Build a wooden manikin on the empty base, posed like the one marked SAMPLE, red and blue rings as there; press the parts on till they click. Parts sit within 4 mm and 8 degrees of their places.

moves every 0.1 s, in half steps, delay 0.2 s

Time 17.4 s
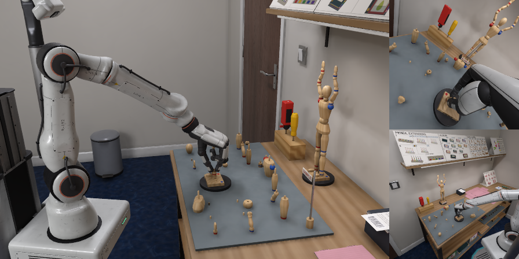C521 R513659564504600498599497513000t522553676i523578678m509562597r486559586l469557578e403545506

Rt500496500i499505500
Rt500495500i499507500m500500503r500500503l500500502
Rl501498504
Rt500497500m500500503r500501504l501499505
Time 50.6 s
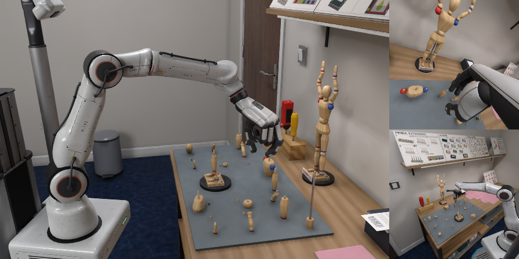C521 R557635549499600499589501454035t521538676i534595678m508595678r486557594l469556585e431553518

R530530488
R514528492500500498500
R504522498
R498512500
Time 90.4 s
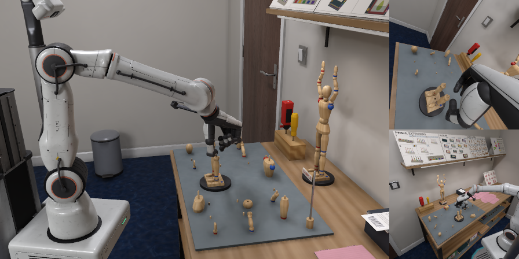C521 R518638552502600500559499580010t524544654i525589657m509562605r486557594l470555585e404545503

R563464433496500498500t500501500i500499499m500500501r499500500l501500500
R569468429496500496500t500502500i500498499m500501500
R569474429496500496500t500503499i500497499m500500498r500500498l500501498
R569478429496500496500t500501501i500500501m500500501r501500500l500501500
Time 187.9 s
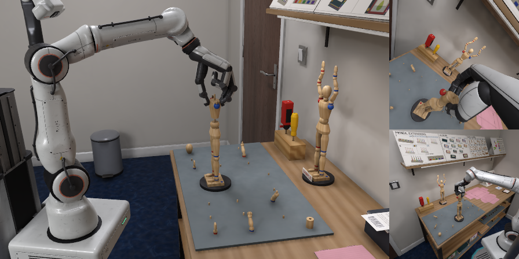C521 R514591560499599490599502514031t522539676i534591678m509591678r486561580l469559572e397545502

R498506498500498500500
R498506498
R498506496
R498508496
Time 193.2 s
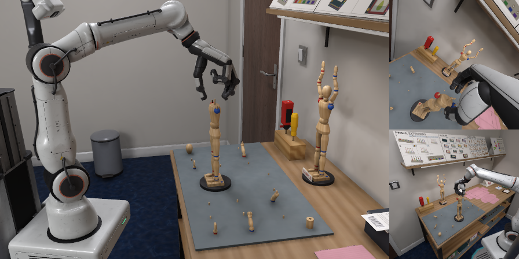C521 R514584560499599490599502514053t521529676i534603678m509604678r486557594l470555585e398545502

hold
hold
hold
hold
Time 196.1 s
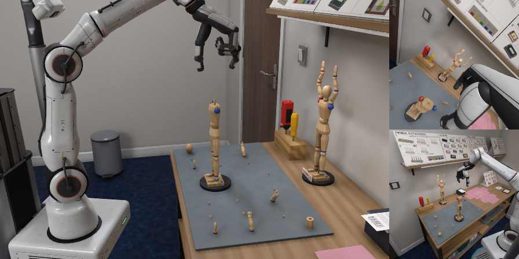C521 R519559551499600494598502522057t522507677i522608672m509562606r486557594l470555585e406545506

R531560424508488502500t500510495i502490496
R531574428508488500500t500510490i501494500
R529582432506486500500t501511482i500495500
R526584440506486500500t502512484
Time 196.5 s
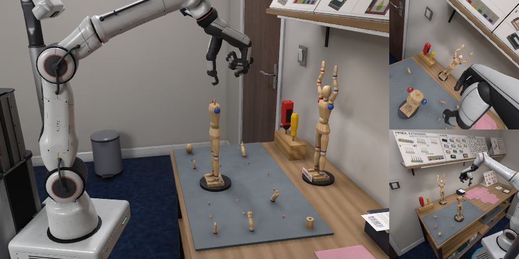C521 R526569535498600499595503532035t522522673i524594657m509562605r486557594l470555585e404545504

R524588444506488500500t502509490
R522590448506488502500t501508496i500499500
R520592452506488502500t500506499
R518596458506488502500t499493502
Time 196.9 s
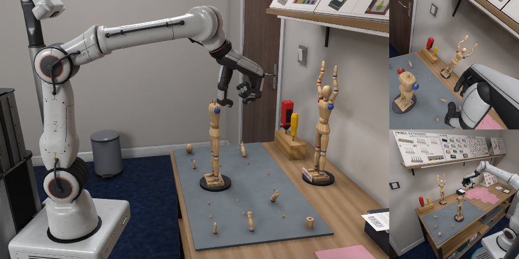C521 R532589523496600504591502542019t524536655i524592657m509562605r486557594l470555585e404545502

R516598462506490502500t500499499i501495498m500500498r500500498l501501499
R514600464506490502500t501502499i500499500m500500501r499500500l501500500
R512598468504490502500t501506498i500498499m500500501
R512600472504492500500t501509498i501494498m500500497r500501497l500500497
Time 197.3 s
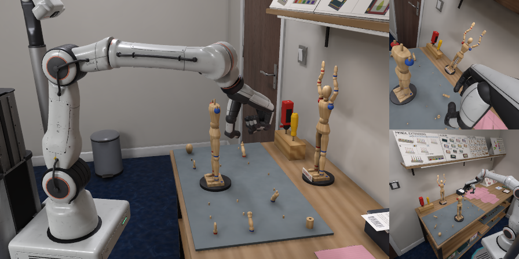C521 R536611514493599509586501551017t524537655i525589656m509562604r486557593l470556584e411546501

R510604476504492500500t500502500i500501500m500501500r500500501l500500501
R506602480504492502500t500500501r500500501l500500501
R506602484502494502500m500500503
R506598486502494500500
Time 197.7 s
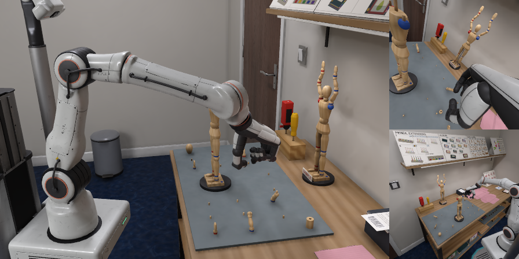C521 R539633508491599511582501557010t524543654i525588656m509562604r486557593l470555584e419548498

R502596490502494500500
R500582494502496500500
R498572496502498500500
R498556498500498500500
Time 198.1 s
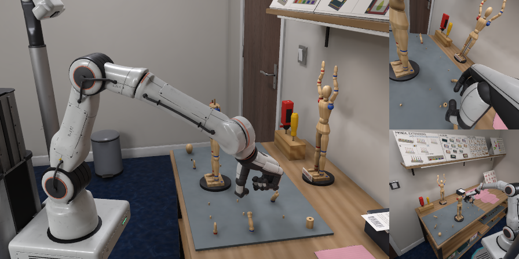C521 R540655506489599513579501561012t524542655i525591656m509562606r486557594l470555585e430551495

R498542498500498498500
R498530500
R498520500
R498508500500500500500
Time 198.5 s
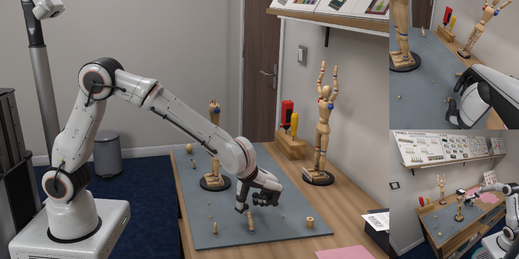C521 R540667506488598513578501563012t524542655i525591656m509562606r486557594l470555585e436554493

hold
hold
hold
R500506500
R500514502
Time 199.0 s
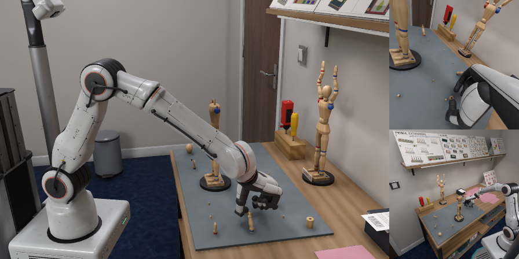C521 R540669506488598514578501562012t524542655i525591656m509562606r486557594l470555585e437555493

R498518502500500498500
R496516500
R496512498
R498508500
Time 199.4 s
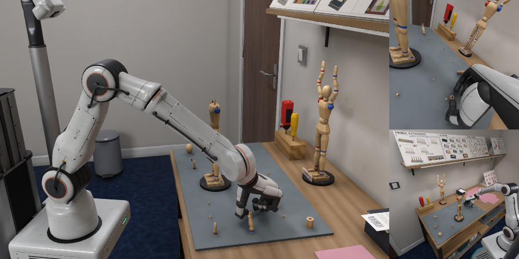C521 R540672506489598514578500563012t524542655i525591656m509562606r486557594l470555585e438555492

hold
R498498500
Rt500504500i500498500
Rt500507500i500496500
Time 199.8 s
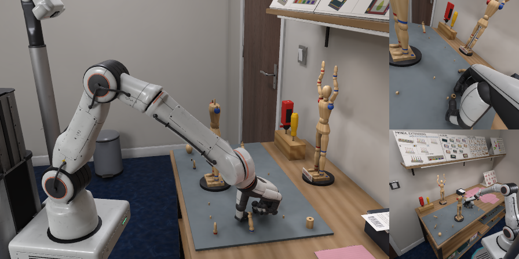C521 R540674506489598514578500562012t524542655i525591656m509562606r486557594l470555585e439556492

Ri500495500
Rt500503500i500495500
Rt500501500i501495500
Rt500501500i501495500
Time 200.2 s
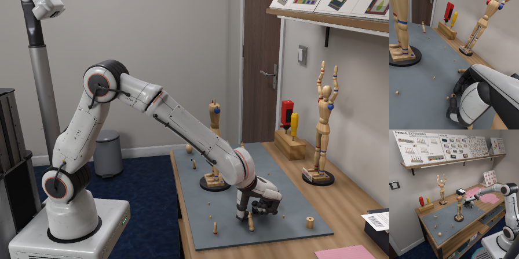C521 R540674506489598514578500562004t524549655i525587656m509562606r486557594l470555585e439556492

Rt500502500i501495500
Rt500503500i500495500
Rt500500499i500499499m500500499
Rt500502498i500498498m500500497r500500498l501501498
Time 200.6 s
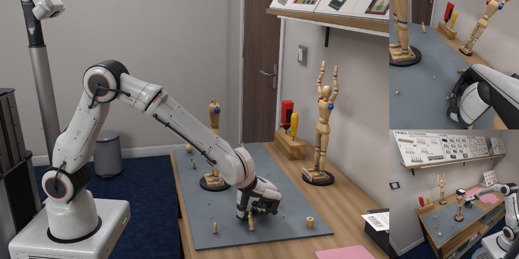C521 R540674506489598514578500562000t524550655i526581657m509562606r486557594l470555585e439556492

Rt501505497i501496497m500499495r500500496l501501496
Rm500500495r500500496
Rt501506498i501495498m500500495r500500496l501501496
R498494500m500500495r500500496l501501497
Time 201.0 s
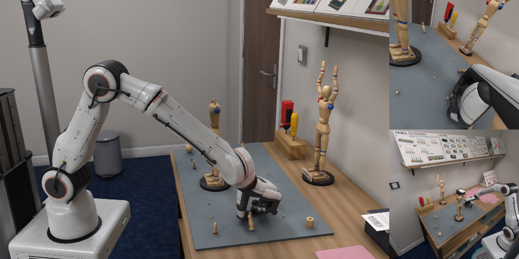C521 R540674506489598514578500562000t524550654i526581656m509561602r486557591l470556581e439556492

R498490500m500500496r500501496l501501497
R498484500m500500496r500501496l500501497
R498478500m500500496r500501496l500501497
R498474500m500500496r500501496l500501497
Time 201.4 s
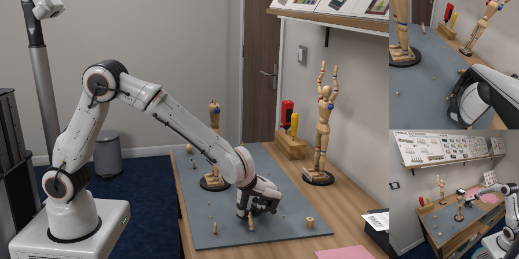C521 R540673506489598514578500562000t525551654i526581656m509561595r486558586l470558577e439556492

R500474498
R498480500m500502498r499502497l500501498
R498484500
hold
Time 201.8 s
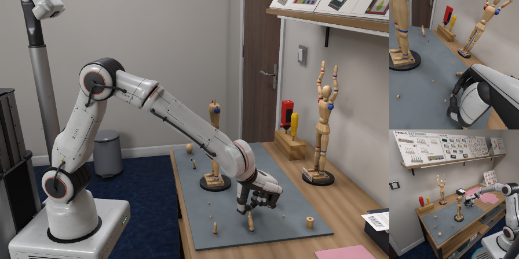C521 R540668506489599513578500562000t525551654i526581656m509562591r486559581l469559574e437554493

hold
hold
R498486500
R498470500500502500500
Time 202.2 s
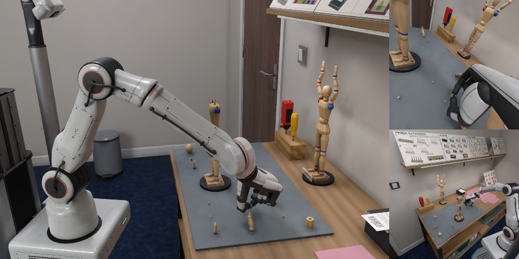C521 R540667506489598514578500562000t525551654i526581656m509563590r485560580l469560573e436554493

R496450502500504500500
R496434504500504500500
R494418508500506500500
R490404514500508500500
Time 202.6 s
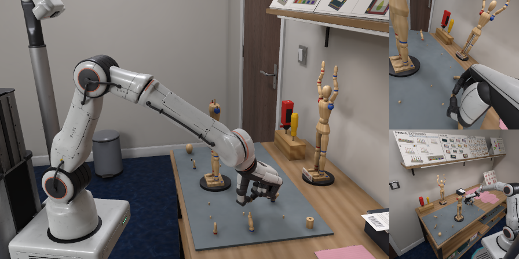C521 R540659506489598514579500561000t525551654i526581656m509563590r485560580l469560573e433553494

R486396522500510500500
R484398530500512502500
R482402534500514502500
R478404540500514502500
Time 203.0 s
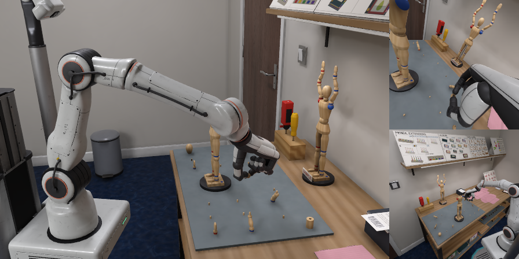C521 R538638510491599514584500555000t525551654i526581656m509563590r485560580l469560573e422548497

R474408546500514500500
R472410554500516500500
R468414558500516500500
R467418562500516500500
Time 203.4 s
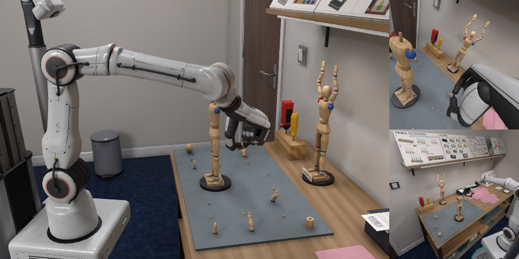C521 R533618520492599515589500545000t525551654i526581656m509563590r485560580l469560573e410546501

R467424566502518502500
R465426568502518502500
R465432570500516500500
R463438570500514500500
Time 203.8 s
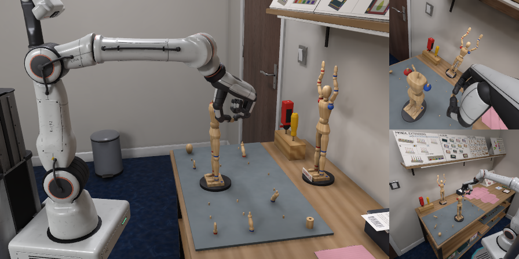C521 R526600534494599516595500532000t525551654i526581656m509563590r485560580l469560573e398545502

R465448566502512500500
R470458558502510500500
R474470552502508502500
R476482544502506502500
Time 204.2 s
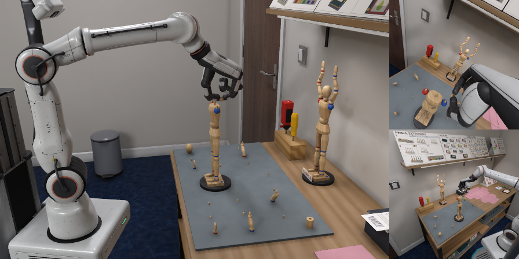C521 R519588549497599517598500521000t525551654i526581656m509563590r485560580l469560573e392545501

R482498532502504500500
R488510518500504500500
R494516508
R498516502
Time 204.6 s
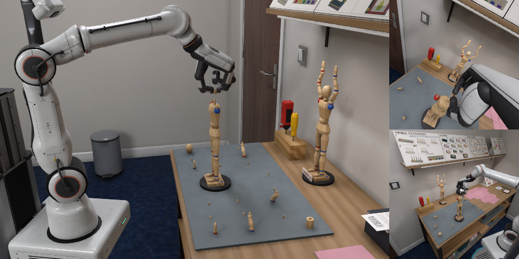C521 R515585558497599517599500516000t525551654i526581656m509563590r485560580l469560573e390545500

R500508498
R500502496
hold
hold
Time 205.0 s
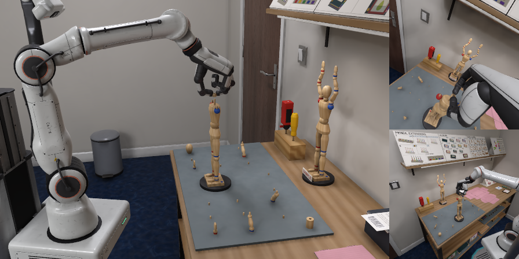C521 R514588559497599517599500515000t525551654i526581656m509563590r485560580l469560573e390545499

R498502500
R500508500
R500508500
R500508498
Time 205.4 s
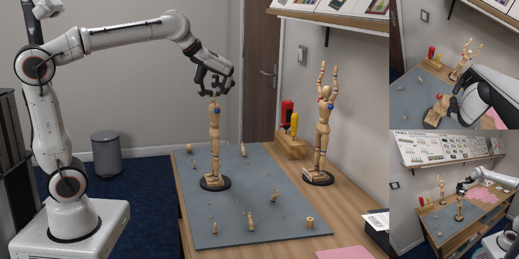C521 R514589559497599517599500515000t525551654i526581656m509563590r485560580l469560573e390545499

R498508498
R498508498
hold
hold
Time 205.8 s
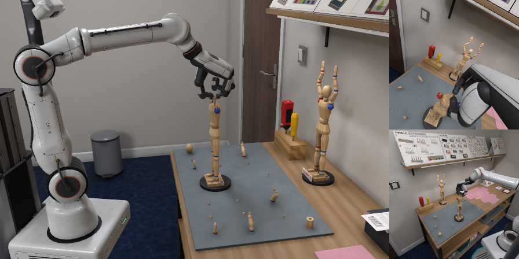C521 R514591559497599517599500515000t525551654i526581656m509563590r485560580l469560573e390545499

hold
R498506498
R498512498
R500514498
R500516498
